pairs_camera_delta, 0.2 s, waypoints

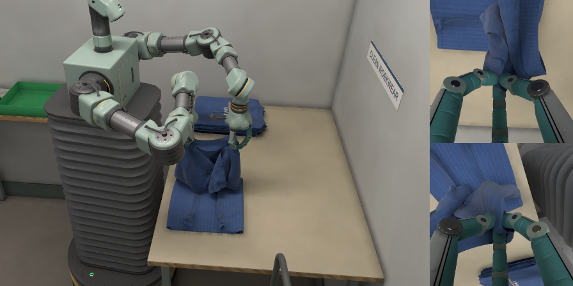R -110 -6 1534, -4 81 59, -55 -51 66, 4, tips 0 -14 145, 6 1 147, -10 2 146. L 79 6 1527, -3 81 58, -51 -52 69, 3, tips 0 4 146, 10 -7 144, -8 -9 147. Base. Camera 1936, 4 -81 -58

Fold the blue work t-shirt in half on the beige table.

R: position x=+0 y=+7 z=-1 rotation rx=+0.0 ry=-0.1 rz=-0.1 grip=+22 thumb thumb_x=+0 thumb_y=+21 thumb_z=-13 index index_x=-33 index_y=-17 index_z=-29 middle middle_x=+32 middle_y=-16 middle_z=-27 | L: position x=-1 y=+7 z=-1 rotation rx=-0.1 ry=+0.1 rz=+0.0 grip=+25 thumb thumb_x=+0 thumb_y=-26 thumb_z=-18 index index_x=-26 index_y=+16 index_z=-20 middle middle_x=+32 middle_y=+22 middle_z=-29 | base forward=+0 left=+0 turn_left=+0.0
